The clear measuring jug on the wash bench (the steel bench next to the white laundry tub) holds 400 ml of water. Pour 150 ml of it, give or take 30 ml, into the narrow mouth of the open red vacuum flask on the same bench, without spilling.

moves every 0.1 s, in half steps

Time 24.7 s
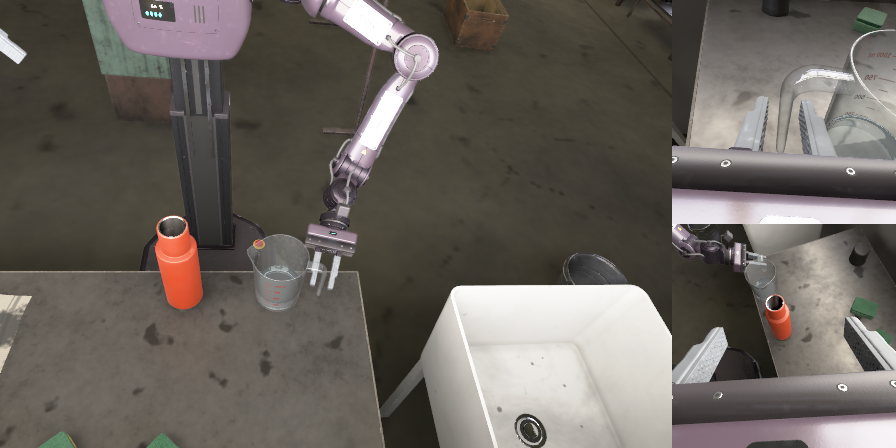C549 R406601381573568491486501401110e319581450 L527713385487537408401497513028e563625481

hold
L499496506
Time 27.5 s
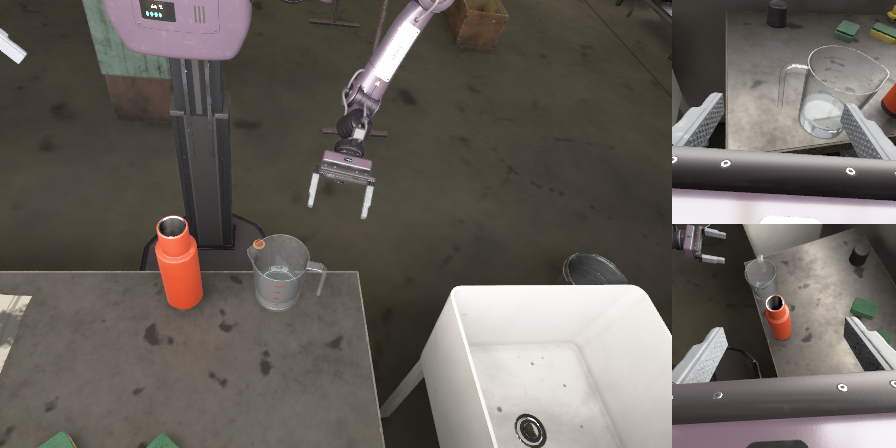C549 R406601381573568491486501401110e319581450 L531689419487537408401497512110e569599509

hold
hold
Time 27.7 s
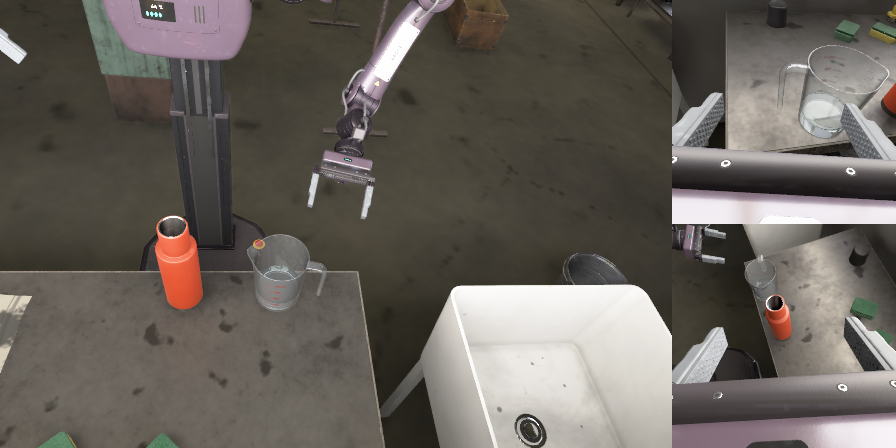C549 R406601381573568491486501401110e319581450 L531689419487538408401497512110e569599509

hold
hold
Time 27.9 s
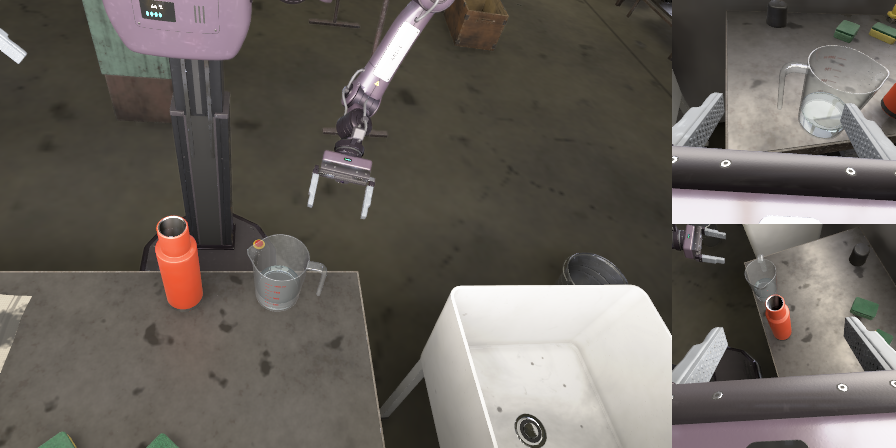C549 R406601381573568491486501401110e319581450 L531689419487538408401497512110e569599509

hold
hold
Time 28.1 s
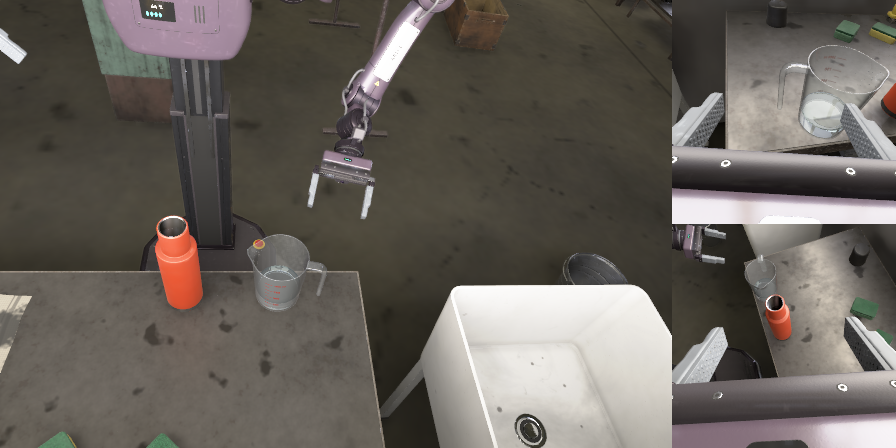C549 R406601381573568491486501401110e319581450 L531689419487538408401497512110e569599509

hold
hold
